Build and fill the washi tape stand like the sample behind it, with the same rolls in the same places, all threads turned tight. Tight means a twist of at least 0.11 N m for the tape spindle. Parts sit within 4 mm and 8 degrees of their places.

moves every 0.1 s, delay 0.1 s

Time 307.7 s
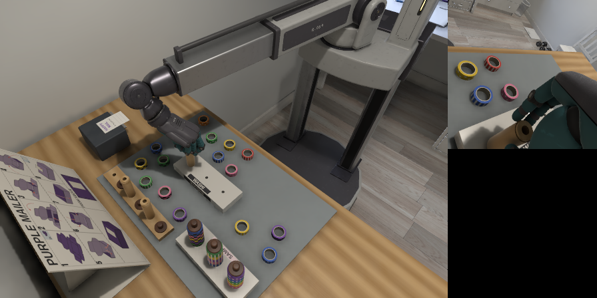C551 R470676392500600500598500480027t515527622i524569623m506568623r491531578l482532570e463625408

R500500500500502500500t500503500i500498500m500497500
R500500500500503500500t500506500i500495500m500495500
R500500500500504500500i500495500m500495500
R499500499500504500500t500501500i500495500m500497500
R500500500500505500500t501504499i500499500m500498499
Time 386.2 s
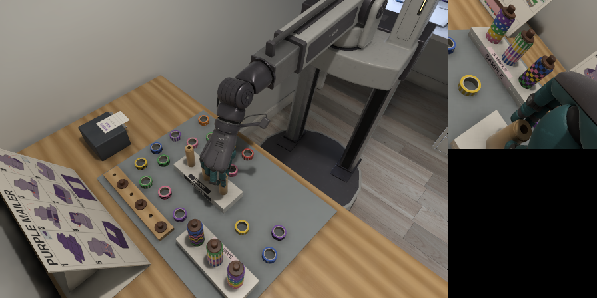C551 R495676367500600500457500410020t515530622i524565623m506565624r492531578l482532570e520625412

R499500500500509500500t502520492i498489497m500490495r500499496l501499497
R500501500501526500500t503525490i498487497m499488495l502499496
R500501500501542500500t504523490m499488495r500499496
R500500499500551500500t504524490i498486497m499487495r500499496l502500496
R499500499500553501500t505527488i497484496m500485494r500499496l501499496
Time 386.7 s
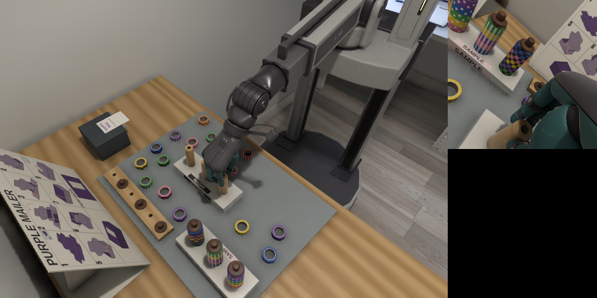C551 R495676367501600500423501437017t514532622i524563623m506564623r492530575l483531566e527625408

R499501499501553501500t505530486i497483495m500484493r500499496l501499496
R499501499501552501500t506532484i497483495m499484492r500499496l501499496
R499502500501543501500r500499496l501500497
R499503500501532500500r500499496l501500497
R499503500501526500500r500499496
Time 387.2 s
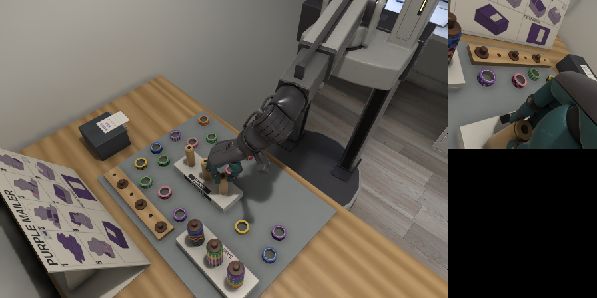C551 R495677367500600500401500517015t514532622i525562623m505562622r492528569l484530560e536626389

R498503500501525500500
R498504500501525499500t507530485m501486494r500500497l500501499
R498503500501525499500
R498503500501525499500
R498504500500525499500
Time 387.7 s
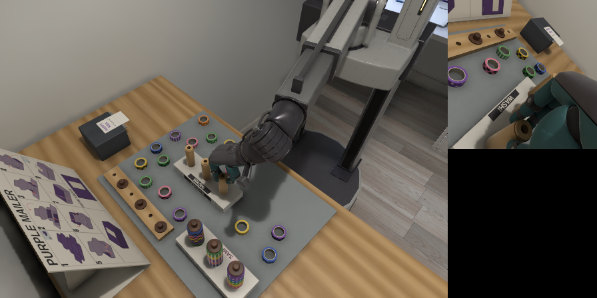C551 R495677367500600500418500558016t514532621i525562623m505563622r492528566l483531557e532626377

R498503500500525499500t507529486m500486494r500501498
R498503500501526499500
R499503500501526499500t509528487i496485495m500487494r500501498
R499503500500524499500t510527488i496486496r499500498
R499503500500515499500t511526489i496487496m499487495
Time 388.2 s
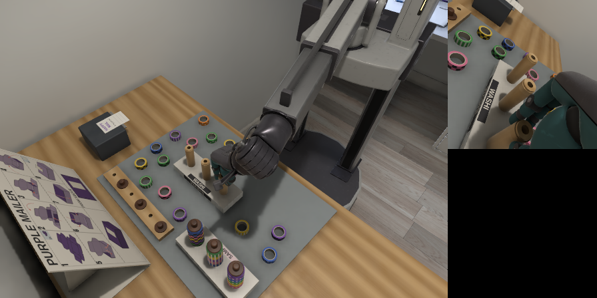C551 R495677367500600500452500588015t511532621i525561623m506563623r492529565l483531557e525626367

Rt512529486i496485495m499485493
Rt513530486i496484495m499484493
R499500500500500500500
Rt514530486
hold
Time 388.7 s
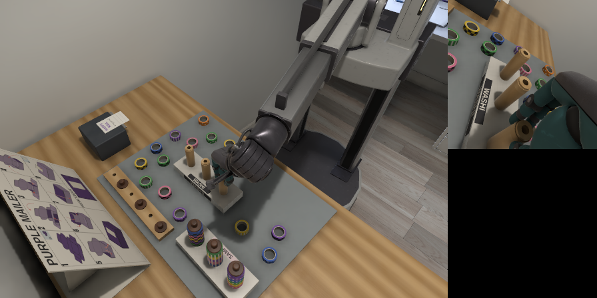C551 R495677367499600500459500591015t511532621i525561623m506564623r492529565l483531557e522626364

hold
hold
R499500500500499500500t510520492i497489497m500490496r500500499
R499500500500498500500t502505498i499497499m500498499l501500500
R499500500500498500500t500499500i500501500m500501500r500500499l500500499
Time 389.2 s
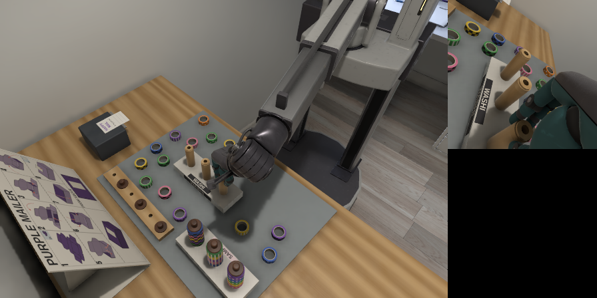C551 R495677367499600500458500591016t512532621i525561623m506564623r492529565l483531557e522626365

R499500500500498500500r499500500l500500501
R499500500500498499500i500501500m500501500r499500500l500500501
R499499500500497499500t501500500r500500501
R499497500500497500500t500497499i500503500m500504499r500500499
R499492501500497500500t502493500i500509500m500508500r500500503l500500502
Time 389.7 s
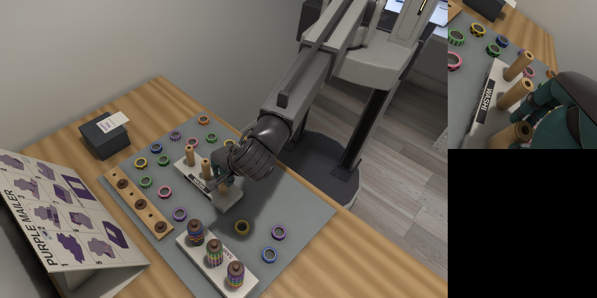C551 R495676366500600500454500589021t511529622i526564623m505566623r492528565l483531557e523626365

R497482502500497500500t503490500i499511500m500510500r500501506l500500508
R492474505500494500500t503490500i498511500m501511500l500500506
R477471515500488500500t502490500i498510500m501511500l500501509
R462473526500481500500m501507500r500501503l500501505
R452480534500474500500m500502500r500501503l500501504
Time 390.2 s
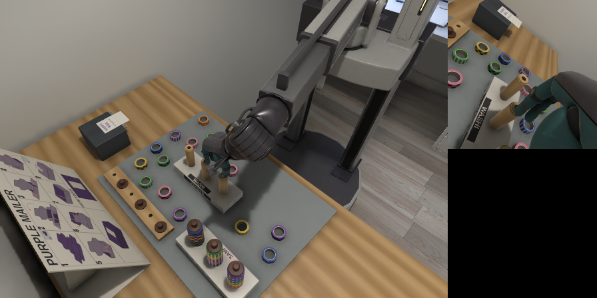C551 R489665371500600500442500581049t515516621i524579623m506581623r492529572l482531565e522617370

R447487537500468500500t500499501m500499500r500501503
R445497538500465500500r499501503l500501502
R445506538500464500500m500499500r499501503l500501502
R448519536499465501500l500501502
R453530533499466501500
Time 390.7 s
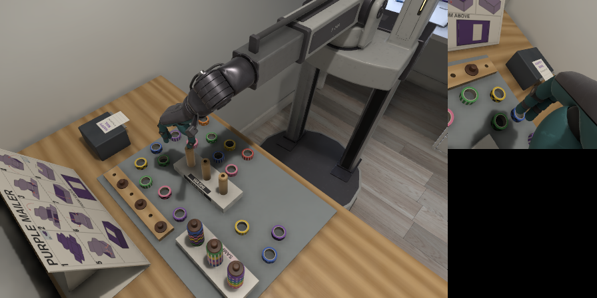C551 R462663390501600500406501535052t515514622i523581623m506582623r491531577l482532568e507613398

R463544526499468501500l500500501
R473553518499472501500
R485549511500480501500
R494538505500488501500l501500501
R499521501499494500500
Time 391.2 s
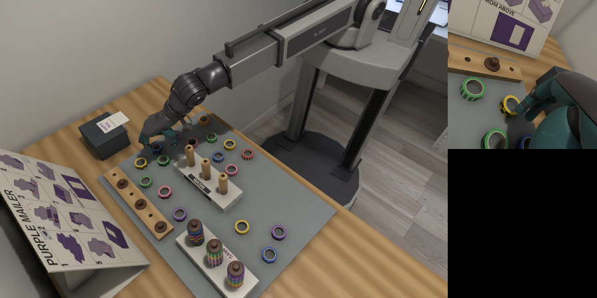C551 R447685400500600501401501488052t515514622i523581623m506581623r491531578l481532569e495631421

R499508500499498500500
hold
Rl500500501
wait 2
R500508499t500503500i500496500m500497500
R501515499t500506500i500493500m500493500
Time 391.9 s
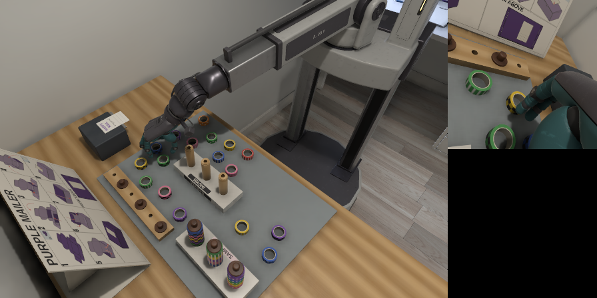C551 R447688400500600500401500485052t515514622i523581623m506581623r491531578l482532570e494635423

R501517499501499500500t500509500i500490500m500490500
R500515499t500509500i500495500m500493500
R500513499i500495500m500495500
R500509500t500497499
Rt501502498i500494499m500494499r500499498l501500499
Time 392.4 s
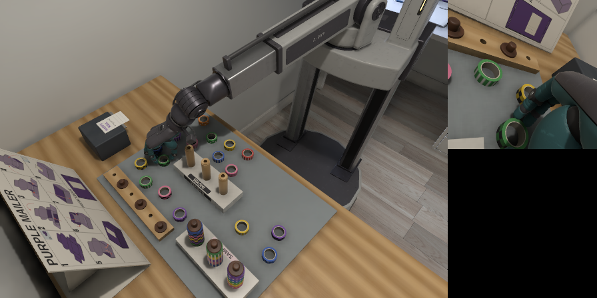C551 R448696400500600500401500485034t515523623i524572623m506572623r491531578l482532570e494642422

Rt501507497i500494499m500493498r501499496l502499496
Rt501510498i500495499m500495499
Rt501511498i499495500m500495499r500499496l502499496
R499500499t501509498m500496499r500499496l501499496
Rr500499496l501499496
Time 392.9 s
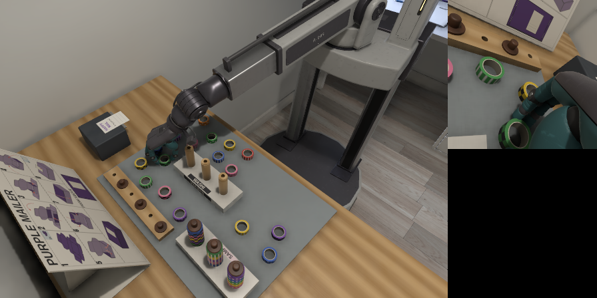C551 R448697400500600500401500485032t515522621i524569623m507569623r492530575l483531566e494643422

Rr500499496l501500496
R499500499r500499496l501500497
Rt500508499r500499496l501500497
Rr500499496
hold
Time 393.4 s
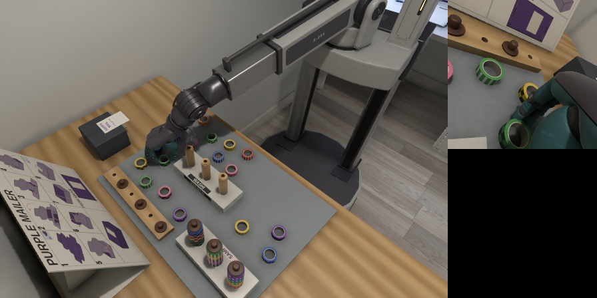C551 R448697399500600500401500485032t515522621i523568623m507569623r492529570l484530560e494642422

Ri500496499r500500496l500501499
R500493500
R501479499500498500500
R504463497500494500500r500500497l500500499
R509450493500490500500
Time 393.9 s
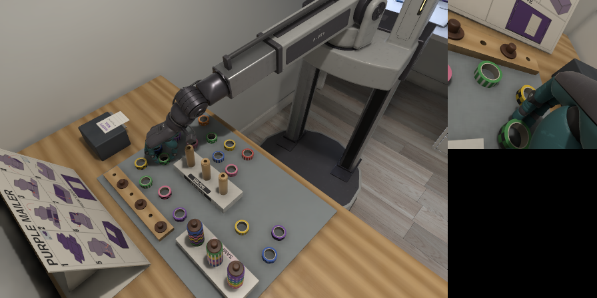C551 R448693399500600500401500484032t515522622i524568623m507569623r492528566l483531557e494639422

R517446487500488500500
R527449481500485500500t501510498i499495499m499495499r500501498
R536458475500483500500t501511497i499494499m499494498
R543467470500482499500t501513497m500493498
R547477467500483499500
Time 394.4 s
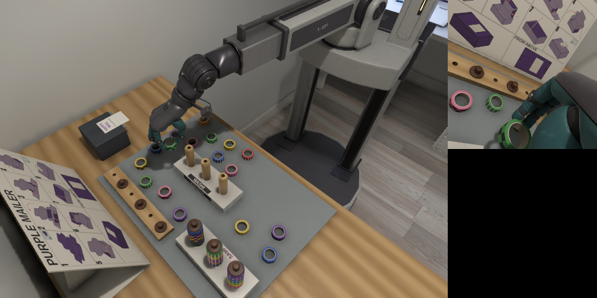C551 R459668392499600501408500461032t515522622i524568623m506569623r492529564l483531556e503618421

R549486465499483499500t501512497
R551494464499484499500
R551500464500485499500
R546503468500488500500
R536505474499492499500
